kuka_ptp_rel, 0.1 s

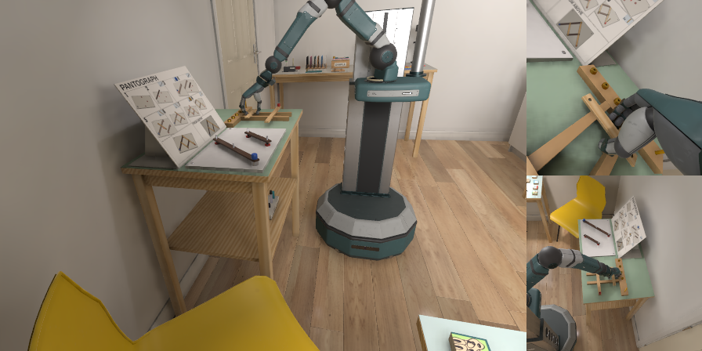R joints 75 37 104 2 0, 227 -580 828, 0 0 -100, 25 -97 1, 37, tips 15 20 124, 21 73 125, 4 73 125. Torso joints 556. Base. Camera 1514 -158 1174, -85 -26 -46, -26 96 -7

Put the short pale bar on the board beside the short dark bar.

GRIP(36.8)
SET_thumb({thumb_x 3.4, thumb_y 3.1, thumb_z 0.5})
SET_index({index_x -0.3, index_y 1.1, index_z 0.0})
SET_middle({middle_x 0.0, middle_y -2.0, middle_z 0.5})
